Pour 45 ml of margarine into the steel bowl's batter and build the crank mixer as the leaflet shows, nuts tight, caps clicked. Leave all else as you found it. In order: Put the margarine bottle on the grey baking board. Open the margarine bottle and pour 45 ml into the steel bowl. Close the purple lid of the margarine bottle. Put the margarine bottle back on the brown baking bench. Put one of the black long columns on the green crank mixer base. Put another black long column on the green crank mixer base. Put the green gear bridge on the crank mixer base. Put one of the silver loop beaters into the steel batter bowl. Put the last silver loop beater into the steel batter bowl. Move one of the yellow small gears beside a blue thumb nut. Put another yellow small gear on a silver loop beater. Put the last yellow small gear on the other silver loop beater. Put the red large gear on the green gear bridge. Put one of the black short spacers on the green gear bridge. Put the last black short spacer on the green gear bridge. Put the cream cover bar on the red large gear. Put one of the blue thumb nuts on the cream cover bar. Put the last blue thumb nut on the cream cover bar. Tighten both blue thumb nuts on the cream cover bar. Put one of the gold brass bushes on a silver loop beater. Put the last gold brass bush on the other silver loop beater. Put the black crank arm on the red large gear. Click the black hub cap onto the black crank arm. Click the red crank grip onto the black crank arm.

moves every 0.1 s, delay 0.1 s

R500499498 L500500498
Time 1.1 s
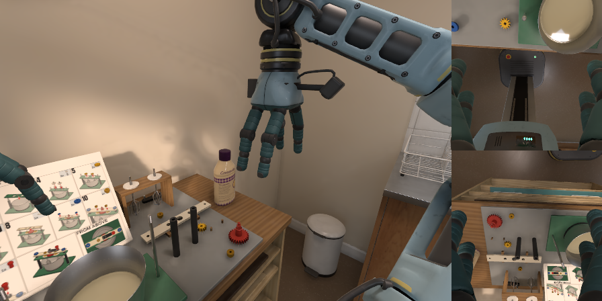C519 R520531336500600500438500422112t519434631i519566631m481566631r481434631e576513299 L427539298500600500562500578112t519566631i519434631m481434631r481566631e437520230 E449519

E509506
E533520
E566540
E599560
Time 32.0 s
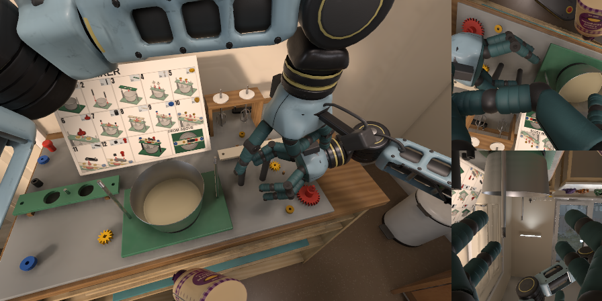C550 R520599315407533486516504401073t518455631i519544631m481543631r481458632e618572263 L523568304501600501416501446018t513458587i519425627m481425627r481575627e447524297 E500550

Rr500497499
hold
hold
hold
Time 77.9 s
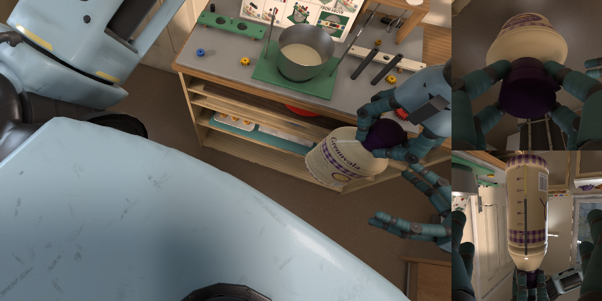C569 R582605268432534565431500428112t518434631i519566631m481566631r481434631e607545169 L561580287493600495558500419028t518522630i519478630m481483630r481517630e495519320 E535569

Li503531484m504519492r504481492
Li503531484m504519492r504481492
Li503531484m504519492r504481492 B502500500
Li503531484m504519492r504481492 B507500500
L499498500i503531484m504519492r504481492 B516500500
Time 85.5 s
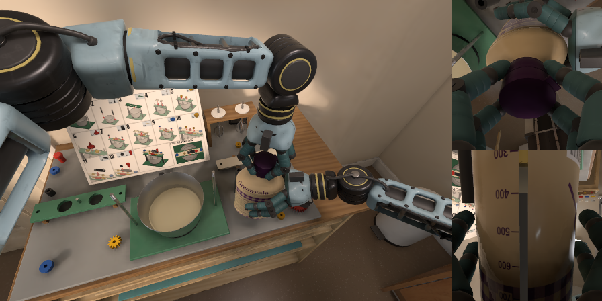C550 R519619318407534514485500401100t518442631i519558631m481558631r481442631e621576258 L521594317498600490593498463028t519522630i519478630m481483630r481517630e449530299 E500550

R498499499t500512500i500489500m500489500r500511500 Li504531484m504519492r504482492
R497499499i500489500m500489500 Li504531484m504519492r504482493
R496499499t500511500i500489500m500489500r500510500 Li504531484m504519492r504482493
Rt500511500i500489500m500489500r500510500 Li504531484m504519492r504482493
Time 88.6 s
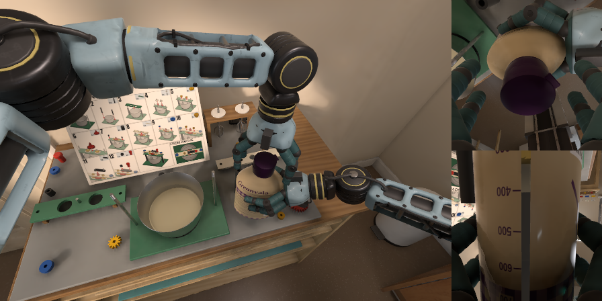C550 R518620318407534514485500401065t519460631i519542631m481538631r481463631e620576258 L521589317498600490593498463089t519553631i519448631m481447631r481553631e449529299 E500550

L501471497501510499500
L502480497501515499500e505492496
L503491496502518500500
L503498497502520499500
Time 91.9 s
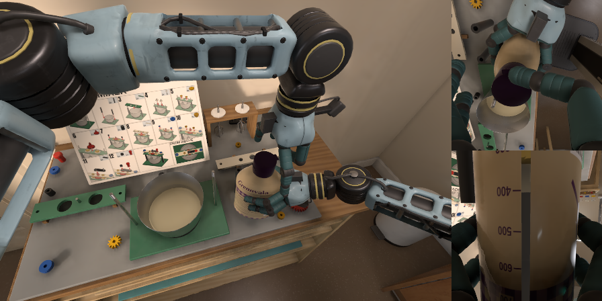C550 R518619318407534514485500401065t519460631i519542631m481538631r481463631e620576258 L527584315501600500527500404039t519487613i519432629m481432629r481569629e452528298 E500550

Lt500489493i500496499m500497499r500504499
L499500499t500490492i500496499m500496499r500505498
L500508499500498500500
L502521500500497501500i500496499m500497499r500503499
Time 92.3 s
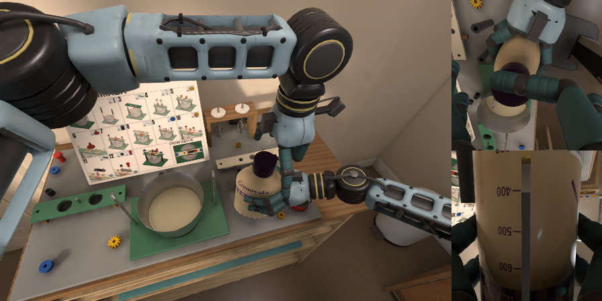C550 R518619318407534514485500401065t519460631i519542631m481538631r481463631e620576258 L527585315500600500527500404033t519477605i519428628m481428628r481573628e452529298 E500550

L501529500500496501500t500499499i500497499m500497499
L500531500
L496525498
L491516496
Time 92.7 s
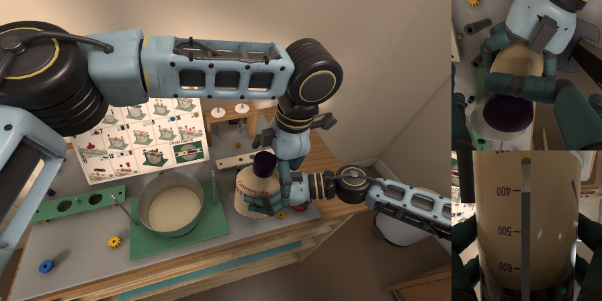C550 R518619318407534514485500401065t519460631i519542631m481538631r481463631e620576258 L528595315499600499531500405034t519476604i519425627m481425627r481575627e453534300 E500550

L488507495
L488501495
L491496496
R500499499 L493494497t500499500
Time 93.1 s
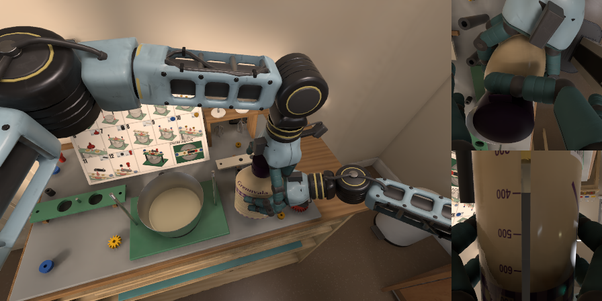C550 R518619318407535514485501401065t519461631i519542631m481539631r481463631e620576259 L524597314500600500530500405035t519476604i519425627m481425627r481575627e450534300 E500550

L495492498
L495491498e497494499
L496490498t499499498e497492498
L496490497t499498496
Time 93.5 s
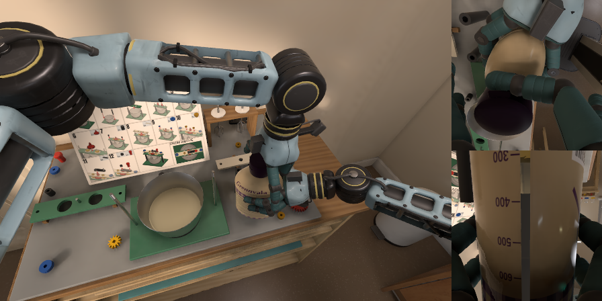C550 R518619318407535514485501401065t519461631i519542631m481539631r481464631e620575259 L523595314499600499530500405035t519476606i519425627m481425627r481575627e448532300 E500550

L497491497t499497493
L498492498t500496490
Lt500496489
L498497499t501497492
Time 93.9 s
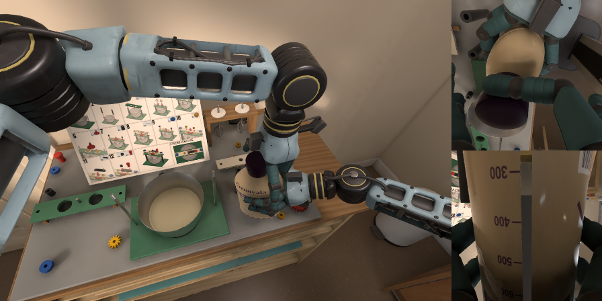C550 R518620318407535514485501401064t518461631i519541631m481539631r481464631e620576259 L523593313499600499530500405032t518473598i519425627m481425627r481575627e448531299 E500550

Lt501500500
Lt501502506
L502502501t500503508
L508505504t499503509
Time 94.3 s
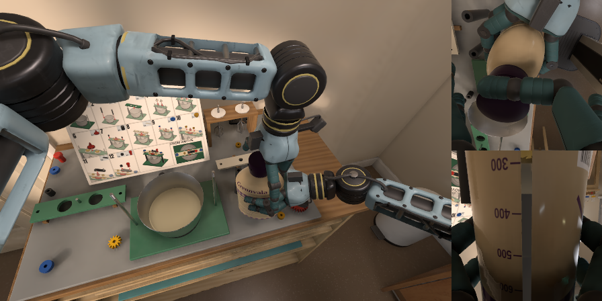C550 R518620318407534514485500401064t519461631i519541631m481538631r481464631e620576258 L523593314500600500531500405032t519473599i519425627m481425627r481575627e448531299 E500550

L509511504t499506511
L506517502t499508513
L499517499t499511515
L494516496t500513516
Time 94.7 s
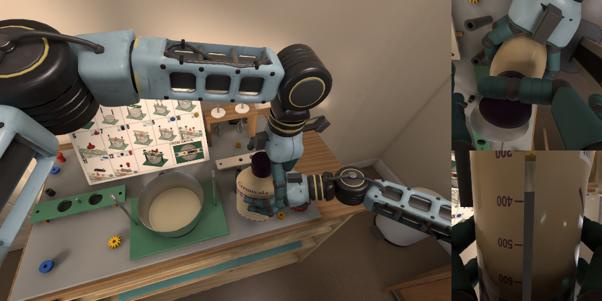C550 R518621318406533514485498401064t519462631i519542631m481538631r481463631e620577258 L526595315500600501531501405031t518472598i519425627m481425627r481575627e450533300 E500550

L491513495t501512517
L490512495t502512517
L491511496t502512517
hold
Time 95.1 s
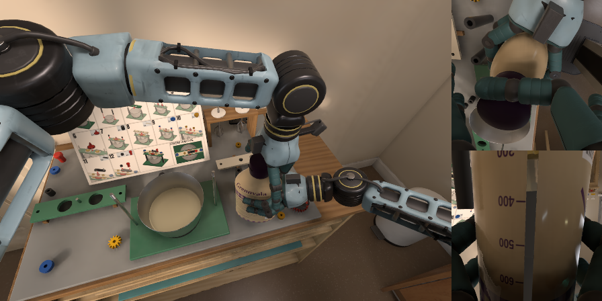C550 R517621318407533513485499401064t519462631i519542631m481538631r481463631e620577259 L524596315500600502530502405030t519472596i519425627m481425627r481575627e448532300 E500550

Lt501512517
Lt500512517
Lt498512517
Lt497512517
L497506497
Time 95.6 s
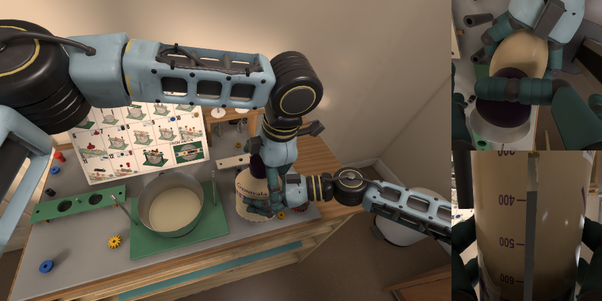C550 R517621318407533514485499401064t519462631i519542631m481538631r481463631e620577259 L523596314501600502530502405031t518472596i519425627m481425627r481575627e448533300 E500550

L497499497496499502500t497512516
L499495498495499502500t499512517
L504494499t500512517
L509495501t502512516
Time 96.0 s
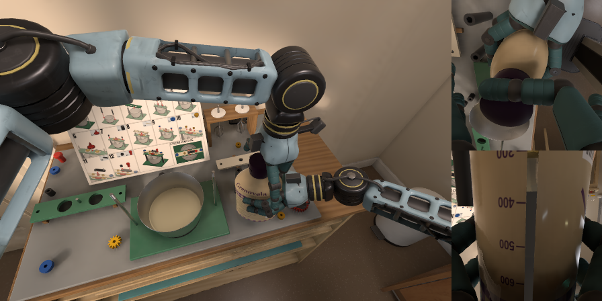C550 R518620318407533514485500401064t519462631i519542631m481538631r481464631e620577258 L524594315499600500531500405034t517475601i519425627m481425627r481575627e449532300 E500550

L513498502497500501500t503511514
L512500501t503509512
Lt502500504
Lt499493494
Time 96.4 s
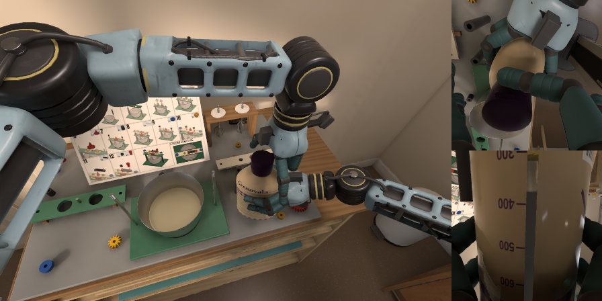C550 R518619318407533514485500401064t519462631i519542631m481538631r481464631e620576258 L528593316498600497531498405043t520485614i519425627m481425627r481575627e454533299 E500550

Lt498491491
Lt498494492
hold
L499504499502501499500
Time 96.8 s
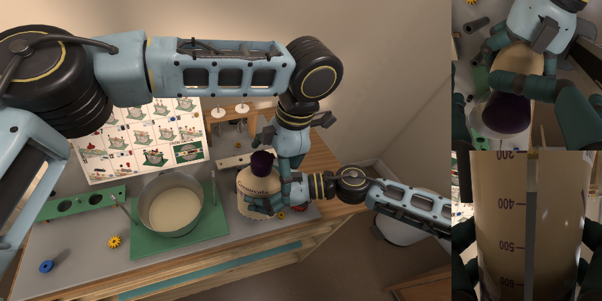C550 R518619318407534514485500401064t519462631i519542631m481538631r481464631e620576258 L528593316498600497531497405035t518476605i519425627m481425627r481575627e454533299 E500550

L500510500503502498500
L499511500503502498500
L499506499
hold
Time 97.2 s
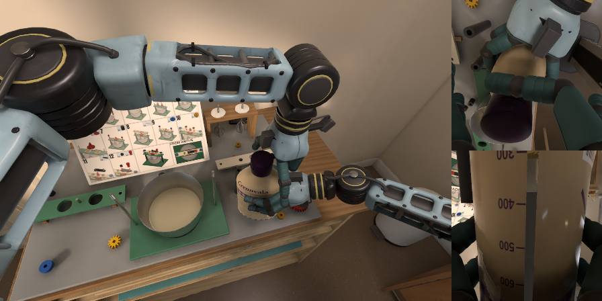C550 R518620318407534514485500401064t519462631i519542631m481538631r481464631e620576258 L528596316500600500529500404034t518476605i519425627m481425627r481575627e453534300 E500550

hold
L499501499
L499503500
L498505500
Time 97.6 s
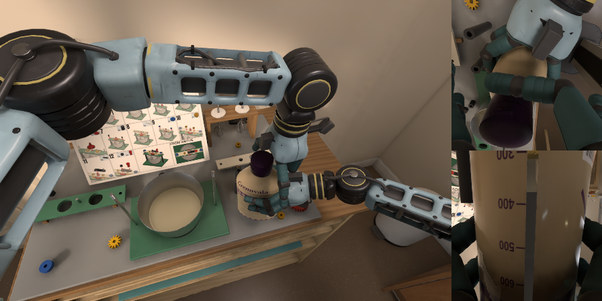C550 R518620318407534514485500401064t519462631i519542631m481538631r481464631e620576258 L528597316500600500529500404034t518476605i519425627m481425627r481575627e453535300 E500550

L498504499
L496503498
L495501498e498498500
L494500497
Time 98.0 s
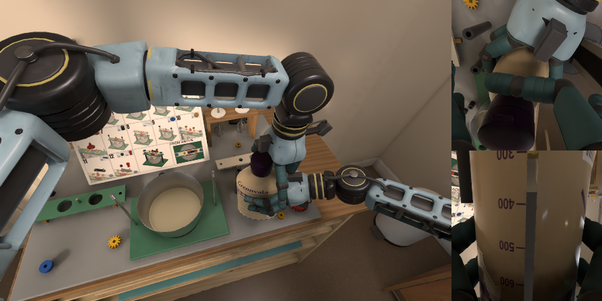C550 R518620318407534514485500401064t519462631i519542631m481538631r481464631e620576258 L527598316500600500529500404034t518476605i519425627m481425627r481575627e453535300 E500550

L493499497
L493499497
L493499498501500500500
L494500497
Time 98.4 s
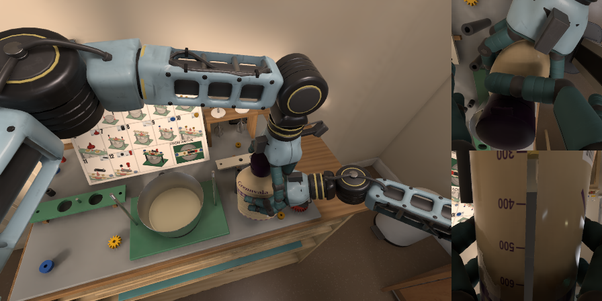C550 R518620318407534514485500401064t519462631i519542631m481538631r481464631e620576258 L526598316500600500529500404034t518476605i519425627m481425627r481575627e451534300 E500550

hold
L497500498
hold
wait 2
L498498498
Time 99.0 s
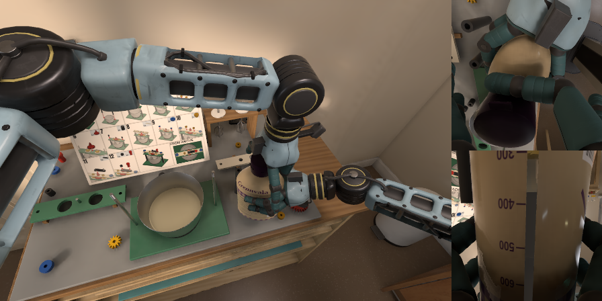C550 R518620318407534514485500401064t519462631i519542631m481538631r481464631e620576258 L525598315500600501529501404034t518476605i519425627m481425627r481575627e450534300 E500550

L497497498
L497495498
L497494499
L497493499t501500499
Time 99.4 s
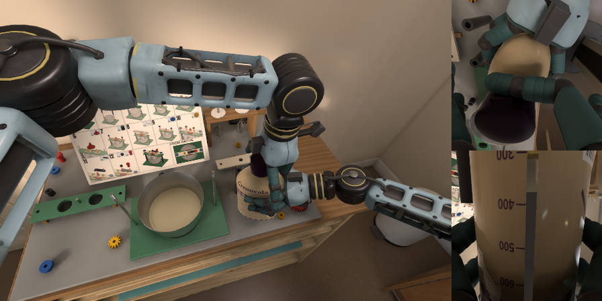C550 R518620318407534514485500401064t519462631i519542631m481538631r481464631e620576258 L524597315500600501529501404035t518476605i519425627m481425627r481575627e449534300 E500550

L497493499
L498492499t501499498
L498492499t500498496
L498491499t499497495
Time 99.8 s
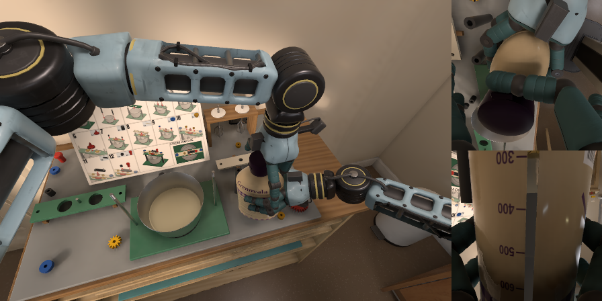C550 R518620318407535514485500401063t519462631i519542631m481538631r481464631e620576259 L524595315500600501529500404035t519476604i519425627m481425627r481575627e449533300 E500550

L497492498t499496495
L496492498t498497497
L496493498t499499501
L496493499t499502505
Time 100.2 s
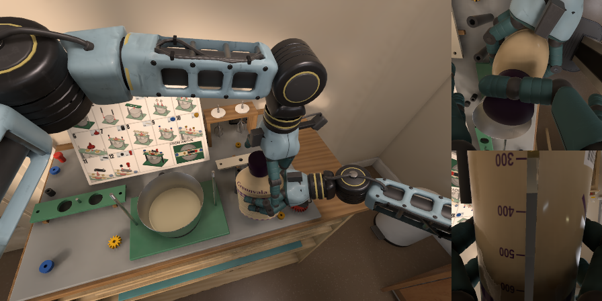C550 R518620318407535514485500401064t519462631i519542631m481538631r481464631e620576258 L523592315500600501529501404031t518473600i519425627m481425627r481575627e448532300 E500550

L496493498t500503504
L496494498t501502502
L495494498
L496495498
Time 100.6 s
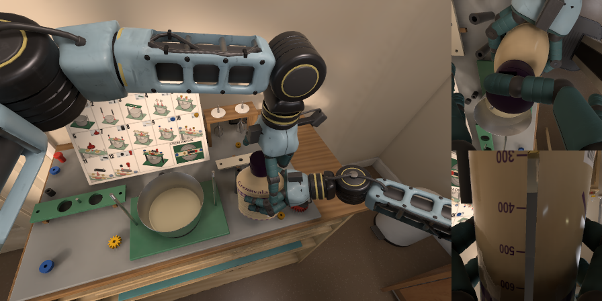C550 R518620318407534514485500401064t519462631i519542631m481538631r481464631e620576258 L522590315500600501529501404034t518475604i519425627m481425627r481575627e447531299 E500550

hold
hold
hold
L506498502496501502500
